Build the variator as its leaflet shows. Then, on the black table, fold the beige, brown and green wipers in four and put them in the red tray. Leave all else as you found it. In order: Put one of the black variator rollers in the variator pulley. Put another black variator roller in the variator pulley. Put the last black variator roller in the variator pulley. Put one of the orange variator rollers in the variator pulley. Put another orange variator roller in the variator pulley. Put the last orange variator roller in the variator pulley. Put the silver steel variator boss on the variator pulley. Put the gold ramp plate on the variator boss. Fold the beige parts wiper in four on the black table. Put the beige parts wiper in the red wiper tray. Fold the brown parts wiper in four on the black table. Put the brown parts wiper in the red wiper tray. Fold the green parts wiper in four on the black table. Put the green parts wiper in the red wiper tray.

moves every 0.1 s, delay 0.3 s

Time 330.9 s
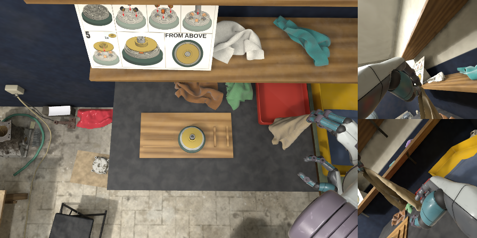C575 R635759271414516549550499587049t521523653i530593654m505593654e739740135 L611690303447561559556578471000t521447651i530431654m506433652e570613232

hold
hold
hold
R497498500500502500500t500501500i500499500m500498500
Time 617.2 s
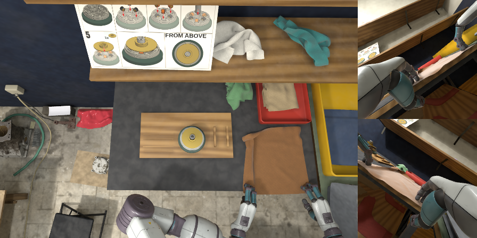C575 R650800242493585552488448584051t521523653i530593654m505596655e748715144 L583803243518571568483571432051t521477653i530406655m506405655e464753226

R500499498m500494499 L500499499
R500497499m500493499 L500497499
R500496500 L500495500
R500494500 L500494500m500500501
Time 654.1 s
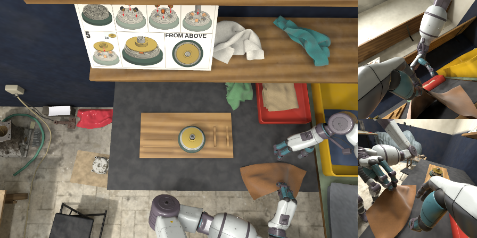C575 R624773284500594466400500500071t521513653i530604655m506604654e710690219 L613774251516562577487579440000t522453654i530436655m506440654e491771226

R485515486500500500500
R489515489
R492515492
R495515494e498506502
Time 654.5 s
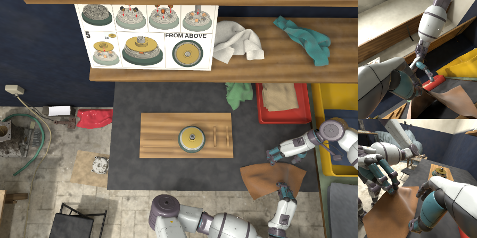C575 R618778279500594466400500500075t521510653i530606655m506606654e710691219 L613774251516562577487579440000t522453654i530436655m506440654e491771225

R497514495e498505502
R498514496e498506502
R498514497e498508501
R499516497e498509501
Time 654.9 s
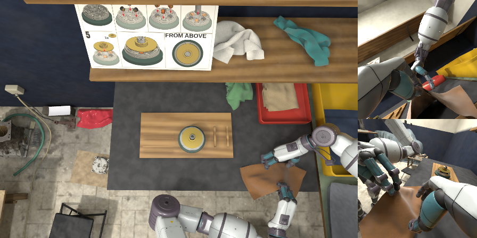C575 R615784275500594466400500500075t521510653i530606655m506606654e709694220 L613774251516562577487579440000t522453654i530436655m506440654e491771226

R499515498e498508501
R499512499
R499508500
R500505500
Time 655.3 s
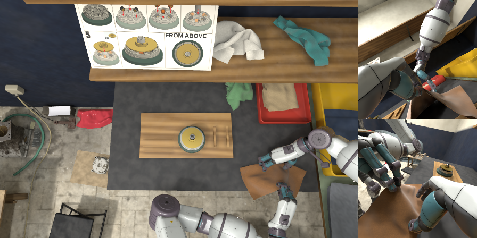C575 R614790274500594466400500500075t521510653i530606655m506606654e709696220 L613774251516562577487579440000t522453654i530436655m506440654e491771226

Rt500502500i500498500m500498500
R499501500t500505500m500499500
R498500500t501509500i500495500m500498500
R497500500t501514500i500492500m500496500
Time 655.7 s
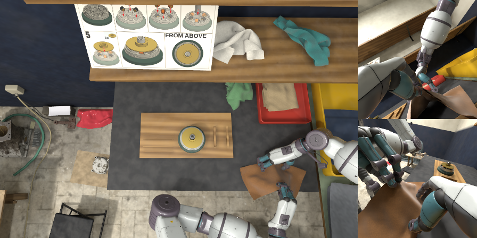C575 R614793273500594466400500500075t521510653i530606655m506606654e708699220 L613774251516562577487579440000t522453654i530436655m506440654e491771226

R497500500t501517498i500488499m500493499
R497500500t501515498i500489499m500492499
R497500500t500509499m500493500
R497500500t500502500m500495500
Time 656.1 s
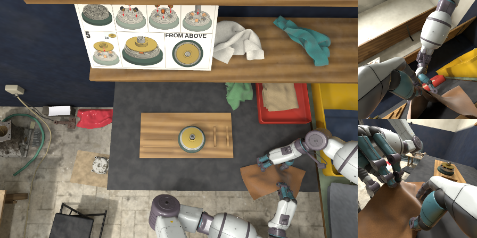C575 R613794273500594466400500500060t522521653i530599655m506602654e708699220 L613774251516562577487579440000t522453654i530436655m506440654e491771226

Rt499499501
R498500500t499496501i500501501m500499500
R497500500t499494501i500502501
R497500500t499492501i500503501m500500501
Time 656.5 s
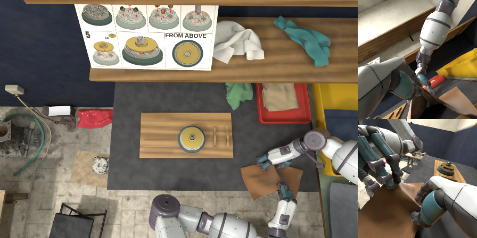C575 R612794273500594466400500500040t522532652i530590654m506594654e707699221 L613774251516562577487579440000t522453654i530436655m506440654e491771226

R497500500t500496501i500500501m500498501
R498500500i500499500
R498500500t500502500i500498500m500499500
R498500500t500501500i500498500
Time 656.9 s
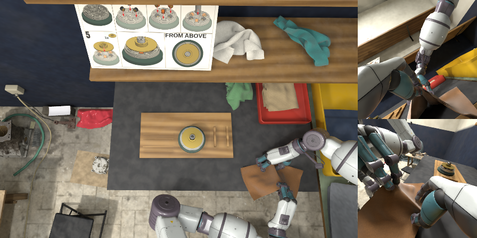C575 R611794273500594466400500500046t521526653i530592655m506594654e707699221 L613774251516562577487579440000t522453654i530436655m506440654e491771226

R497500500t500507499i500495499m500498499
R497500500t501513498i500491498m500496499
R497500500t502520496i500487497m500493499
R497500500t502518496i500488498m500493499
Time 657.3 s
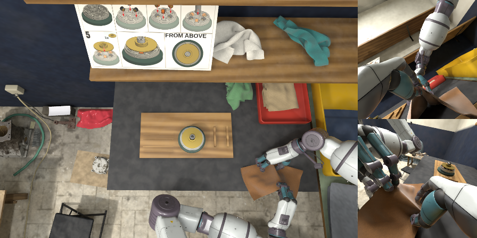C575 R610794273500594466400500500046t521525653i530591655m506592654e706699222 L613774251516562577487579440000t522453654i530436655m506440654e491771226

Rt501513497i500491499m500493499
R498500500t500508498i500494499m500494499
R497500500i500495499m500495499
R497500500t500502500m500496500
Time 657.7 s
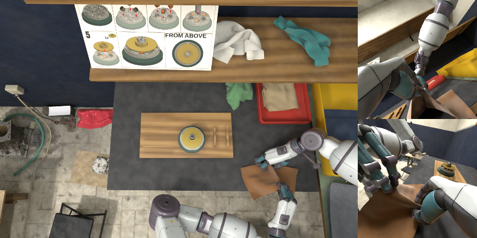C575 R609794273500594466400500500018t523543650i530578652m506585653e706700222 L613774251516562577487579440000t522453654i530436655m506440654e491771226

R497500500t498486505i500508503m500503502
R497500500t498487504i500507503m500501502e497497503
R497500500t499494502i500505502
R498500500t501508498i500495499m500497499
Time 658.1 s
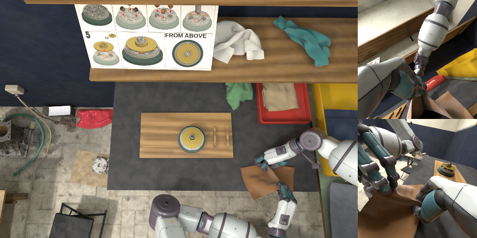C575 R608794273500594466400500500005t523550649i530571651m506579652e705700222 L613774251516562577487579440000t522453654i530436655m506440654e491771226

R498500499t500500501i500500501m500499501
R497500499t499500502i500498501m500497501
R497500500t499499502i500498501m500496501
R497500500i500496500m500494500
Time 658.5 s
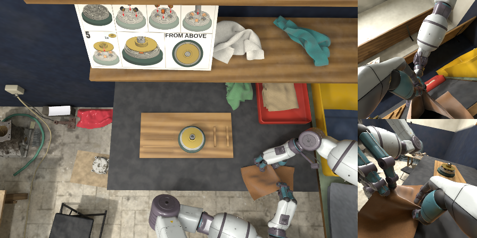C575 R607794273500594466400500500016t522542652i530577654m506580654e704699223 L613774251516562577487579440000t522453654i530436655m506440654e491771226

R498500500t500505499i500496499m500497499
R498500500t501513496i500492497m500496498
R498501500t502520493i499487495m500494497
Rt502518493i499488496m500494498
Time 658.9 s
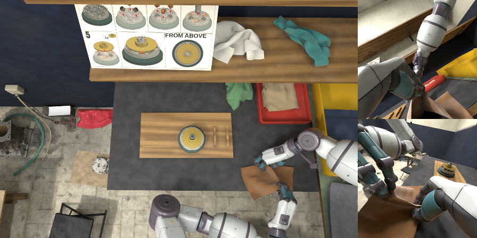C575 R606794273500594466400500500011t521543654i530573655m506575655e704699224 L613774251516562577487579440000t522453654i530436655m506440654e491771226

hold
hold
Rt502515494
Ri500489496
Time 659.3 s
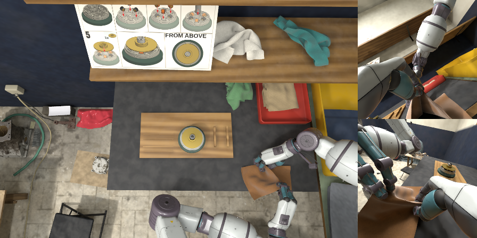C575 R605794273500594466400500500000t522550651i529569653m506571653e703699224 L613774251516562577487579440000t522453654i530436655m506440654e491771226

Rm500497499
hold
Rt502516494
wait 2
R501495500501500500500 L500499500
R503490499503500500500 L500498500
R505484499506500500500 L501496500500499500500e502503496
R507480499507500500500 L501494499500498500500e503507492
R508476501508500500500 L501492499e504509491
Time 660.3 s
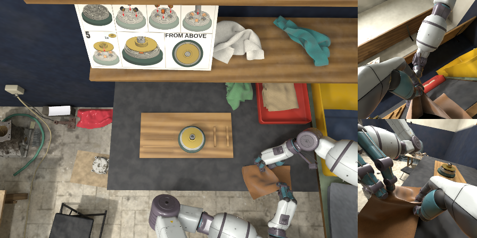C575 R605793273500594466400500500000t522550651i529569654m506568652e704699224 L613774251516562577487579440000t522453654i530436655m506440654e491771226

R509477502508500500500 L501491499500499500500e504509492
R508477503507500500500 L501489500501499500500
R508476504507500500500e511482490 L501488500
R509475505507501500500i500488496e512482489 L501485502500499500500
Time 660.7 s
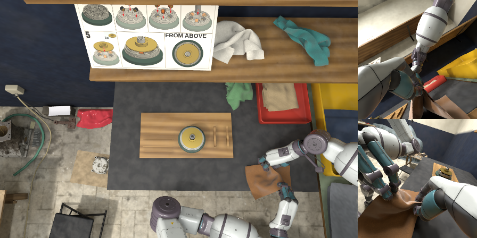C575 R608785274500597477400500500000t522550651i529569654m506568652e710691219 L614771251515562577488579439000t522453654i530436655m506440654e492774223

R510474507507502500500e512481488 L501483503
R510473510507503500500e511483489 L502479506498501500500
R510471514507504500500e509482490 L503474510
R510474516507504500500e508483490 L503474513498502500500
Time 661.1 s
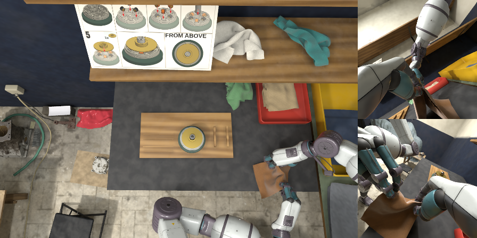C575 R612775276500599486400500501000t522550651i530569654m506568652e715684214 L614765251514562577489579439000t522453654i530436655m506440654e494774224

R512476518507505500500e507486491 L503477514498502500500
R514482518505509500500e507488491 L502483516499506501500
R516490517502513499500 L502489517499511501500
R519490518501516500500 L501490521500515500500
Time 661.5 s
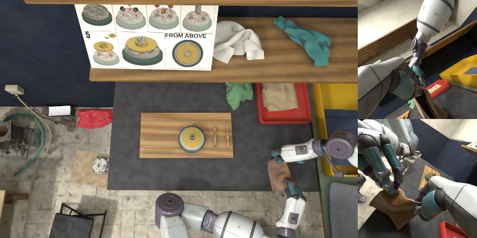C575 R615765281500600495400500505000t522551651i530569654m506568652e718679211 L615757254515563576488577438000t522453654i530436655m506440654e496772228

R521492519501518500500 L501492523499517500500
R523494519500519500500e506486490 L501494525499517500500e458463509
R524494520500518499500e504483492 L502493527499517500500e460460508
R525495520500518499500e503484492 L502495529499517500500e462461506
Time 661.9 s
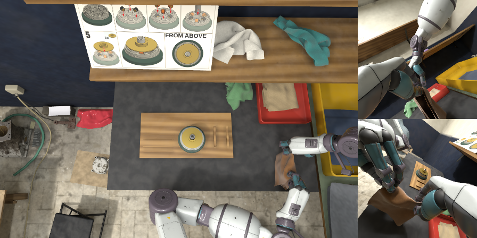C575 R621759288500600500402500521000t522551651i530569654m506568652e721674208 L616752261524565573479576439000t522453654i530436655m506440654e488764232

R524496519501518500500e503485492 L503496530499518500500e465463503
R521496517501518500500 L503496530499518500500e469465503
R518495516501518500500 L502495529498518500500e473467502
R513497514501518499500 L501496528498517499500e478470502
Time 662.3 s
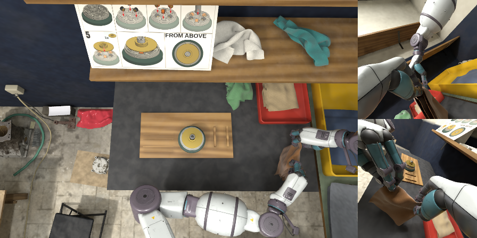C575 R631757296500600499411500546000t522551651i530569654m506568652e723669204 L618749271538566565465575444000t522453654i530436655m506440654e473749235

R510497514501518500500e496483499 L500496527498516499500
R507496512501518500500e498488498 L499497527497515499500
R507497509502519500500e499492498 L498497527497515499500
R505496508502518500500e500492497 L497497527497515499500
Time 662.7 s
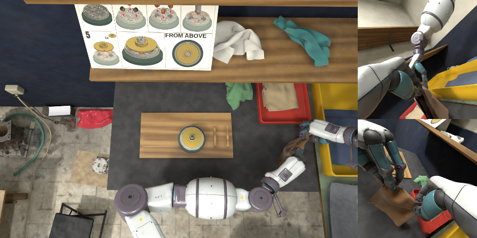C575 R638756303499600500426500567000t522551651i530569654m506568652e722662202 L620748282552567553453574453000t522453654i530436655m506440654e464736237

R505497507502518500500e501498498 L495497527497514500500
R504498507502518500500e503504498 L493497527496514500500
R504499507502519500500e502506500 L492498528496514500500
R504498509502519500500e499502502 L492498528497514499500
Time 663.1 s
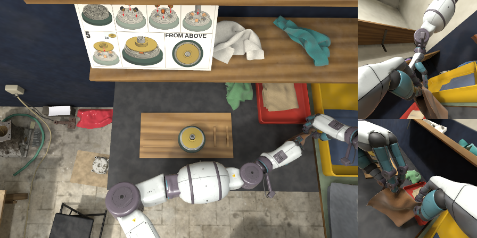C575 R641754307499600502447498585000t521551651i530569654m506568652e722658202 L620746293563568538444573462000t522453654i530436655m506440654e459724239

R503498509502518500500e497500504 L494499529497514499500
R503498511503518500500e496503506 L495499529497513500500
R503499513503516500500e495505508 L495498530497512500500
R502502514502512500500e493505510 L497502528495507500500
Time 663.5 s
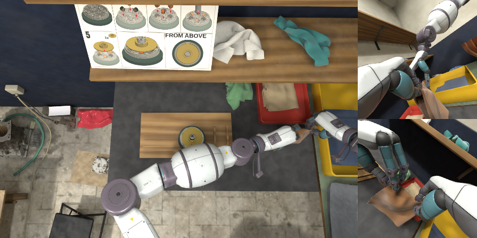C575 R643753310499600504468496595000t521551651i530569654m506568652e722659202 L618745302568569524438572469000t522453654i530436655m506440654e459716242

R502500518502507500500e492502510 L498499529495503499500
R501502520502504500500e491503511 L499502528495500499500
R500501524502503500500 L499501529495499498500
R499500527502503500500 L500500530495499498500
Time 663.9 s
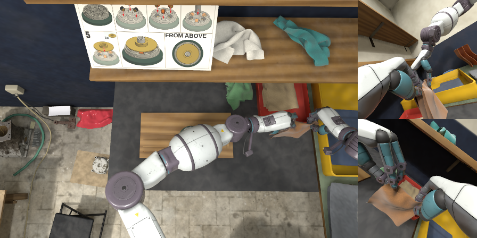C575 R644753315499600507489493599000t521551651i530569654m506568652e720660205 L616745313572569510435572476000t522453654i530436655m506440654e464707248

R499501528503503500500 L500500530496499499500
R499502524502503500500 L500502525497499499500
R500502518502502500500e490501511 L501502518498499499500
R500500512e493500507 L500502511498499499500e507505502
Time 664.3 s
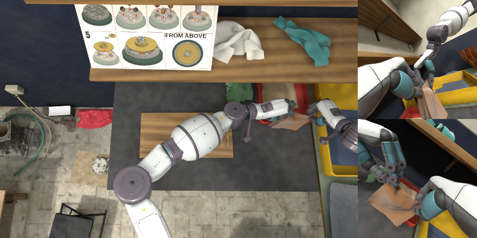C575 R644753326499600510495490599000t521551651i530569654m506568652e714663212 L616745326574568505437571470000t522453654i530436655m506440654e472706253

R499499506 L500500506499499500500e504503501
R500501502 L500501502
R500500501
hold
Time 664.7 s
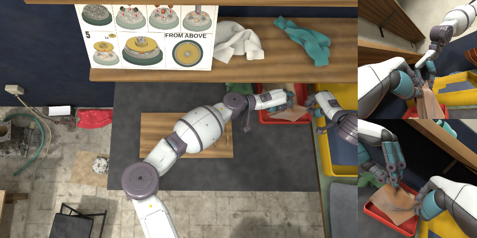C575 R644754333499599512497488599000t521551651i530569654m506568652e712663214 L616745333574567503438571467000t522453654i530436655m506440654e475707254

hold
hold
hold
hold
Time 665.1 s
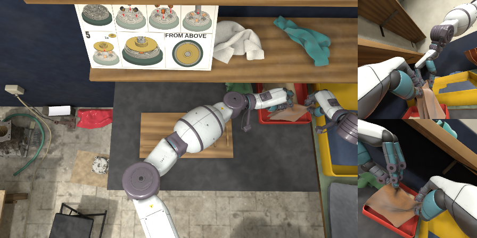C575 R644754334499599512497488599000t521551651i530569654m506568652e711664215 L616746333574567503438571467000t522453654i530436655m506440654e476708254

R500500500500501500500
hold
hold
hold
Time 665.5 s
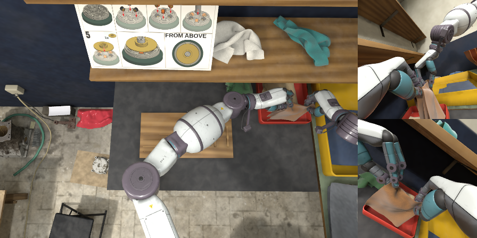C575 R644754334499599512497488599000t521551651i530569654m506568652e711664215 L616746333574567503438571467000t522453654i530436655m506440654e476708254

hold
hold
hold
hold
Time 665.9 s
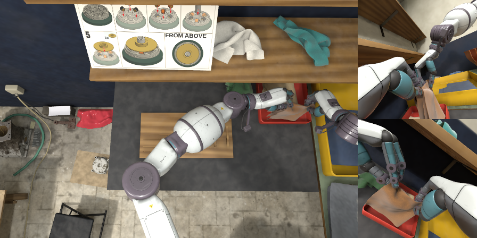C575 R644754334499599512498488599000t521551651i530569654m506568652e711664215 L616746333574567503438571467000t522453654i530436655m506440654e476708254

hold
L500505501499500500500
R501501501501500500500 L500511502498499500500
R501503503502500500500 L501518504497499500500
R501506505503500500500 L501520506496498500500
R501509508 L501522508495497500500
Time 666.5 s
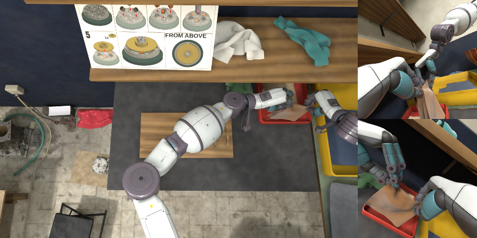C575 R644754334499599512498488599000t521551651i530569654m506568652e711664215 L616748334574567503438570466000t522453654i530436655m506440654e476708254

R501512510 L501521510494495500500
R500515512501501500500 L501519513494494500500
R500519514 L500518516493494500500
R500520515500501500500e488510512 L499518517492494500500
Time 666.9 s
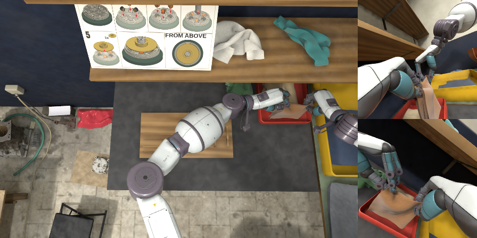C575 R644756336500599515498485599000t521551651i530569654m506568652e711666216 L617755336574567501439568460000t522453654i530436655m506440654e478712255

R500519516 L500517517493495500500
R499518516499500500500 L500516517493495500500
R500520515498500500500 L499517518493495500500
R500518516498500500500 L500516519493495500500
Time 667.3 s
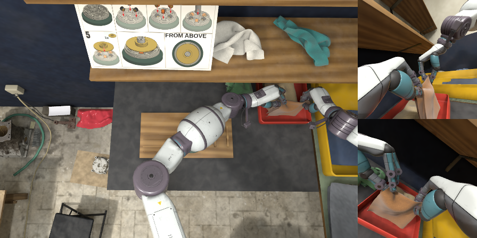C575 R644764342500599515499485599000t521551651i530569654m506568652e708671220 L617762342574567500443564448000t522453654i530436655m506440654e482715256

R501516516 L500516519494496501500
R500516516499500500500 L501515518494496501500
R500515516498500500500e484510512 L500514518494495501500
R500514516e482507513 L500513518494496501500
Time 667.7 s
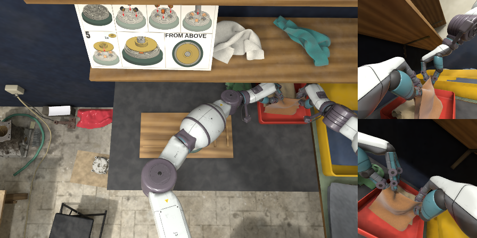C575 R644772349500599512499488599000t521551651i530569654m506568652e701677226 L617770351575567497446557438000t522453654i530436655m506440654e490717258

R500513516499500499500e484510511 L499512518494497501500
R500512515499500500500e485513511 L500511518495498501500
R500513515499501500500e484512510 L500513518495498502500
R500512516499501500500e483512510 L501512517495498502500
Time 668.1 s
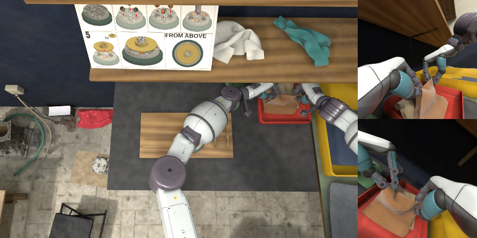C575 R644777354500600510499490600000t521551651i530569654m506568652e696679229 L616774357574567495449552432000t522453654i530436655m506440654e495717260

R500512515499500500500 L500511517495497501500
R500510515499500500500 L500512517495497501500
R500509514499500500500 L500510517495498501500
R500508512 L500508514496498502500
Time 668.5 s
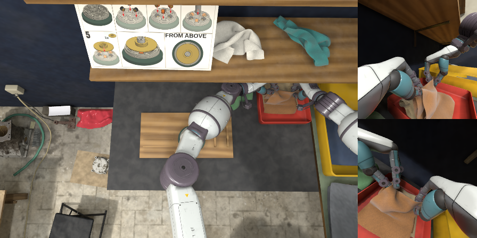C575 R644782361500600507500493600000t521551651i530569654m506568652e689684234 L617779364573568492450546427000t522453654i530436655m506440654e505717262

R501506509499500500500 L500505511497498502500
R500504506 L500503506498499501500
L500501503
R500501501
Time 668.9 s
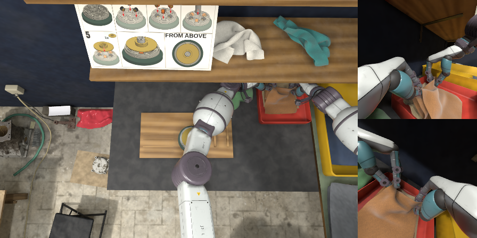C575 R644786366499600505500495600000t521551651i530569654m506568652e683690237 L616783370573568490451540423000t522453654i530436655m506440654e516718264

L500500501
hold
hold
hold
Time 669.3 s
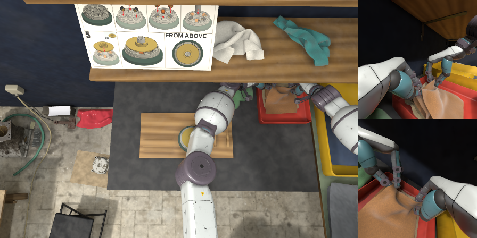C575 R644786367499600505500495600000t521551651i530569654m506568652e681692237 L616783371573568489451539422000t522453654i530436655m506440654e519719264

R501500501 L499500501
R501500503501500499500 L499500503
R502501505 L499500505499499500500
R502501505502500500500 L499501506
R503502506 L499501507498499501500
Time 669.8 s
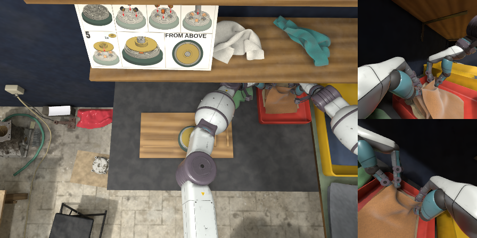C575 R644787367500600505500495600000t521551651i530569654m506568652e681693237 L616783371572568489451539422000t522453654i530436655m506440654e519719264

R503501506502500500500 L499501507499499501500
R502501505 L499500506499499501500
R501500504 L498501504
R501500503501500500500 L498500503500499500500
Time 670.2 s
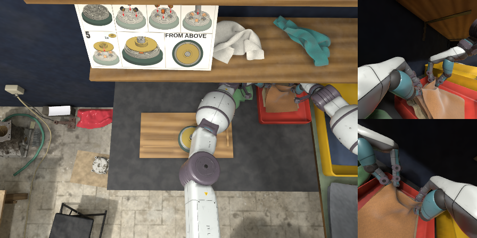C575 R645787369500600507500493600000t521551651i530569654m506568652e680694238 L616784374572568489452538421000t522453654i530436655m506440654e523720264

L498501502500499500500
L499501501
hold
hold
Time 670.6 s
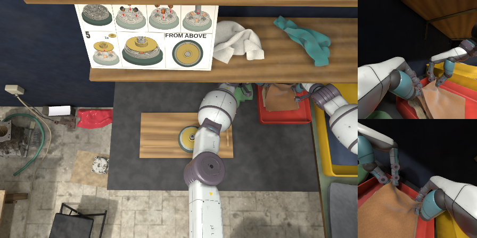C575 R645787371500600508500492600000t521551651i530569654m506568652e679695238 L616784375572568489453537420000t522453654i530436655m506440654e526720264

hold
R500499501501500500500t502513496i499489496
R500499502503500500500t501505499i499495498m500501501
R500499503504500500500t500494501i499502500m500505502
R501500504504500500500t500492502i500503501
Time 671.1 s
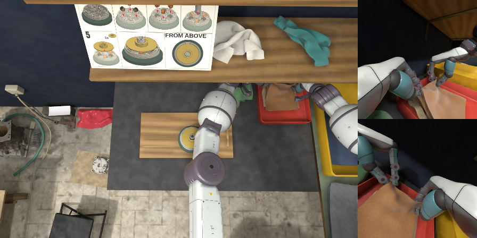C575 R646787371500600509500491600000t521551651i530569654m506568652e679695238 L616784376572568489453537420000t522453654i530436655m506440654e527720264

R500499504503500500500t500488502i500507501m500508502e499498500
R500500503503500500500t500494501i500504500m500503500e499497501
R499499504504500500500t500495500i500504500m500504500
R499500503504500500500t501500500i500500499m500500499
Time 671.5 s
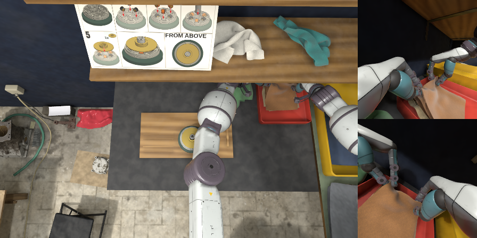C575 R646787372500599513500487599003t521547652i530571654m506571654e680695238 L615784376572568489453537420000t522453654i530436655m506441654e526720264

R499500503503500500500t500497500i500503500m500503500 L501499500t501482493i499511495m500502498
R500499503503500500500t500494500i500506500m500506500 Lt500489497i499505498m500498500
R500498503504500500500t500493500i500507500m500507500 L502500499t499499499i500496499m500491500
R500496502504500500500i500505500 Lt499497499i500499499m500494500
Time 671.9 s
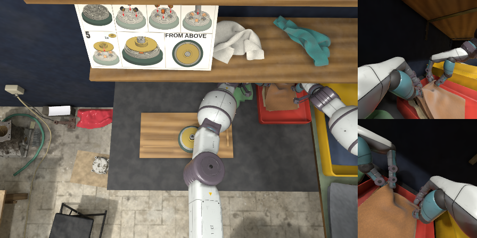C575 R646787374500598518500482598016t521540653i530576655m506576654e680694238 L615784376572568489453537420000t522453654i530436655m506441654e526720264

R501494502505500500500 L502500499t500501499i500497499m500492501
R501490502507500500500 L501500499t500501500m500497501
R500489500508500500500t500498500i500502500m500502500e514500493 L502500498t500505499i500495499m500495500
R499486499509500501500e517502491 Lt500507500i500493500m500494500
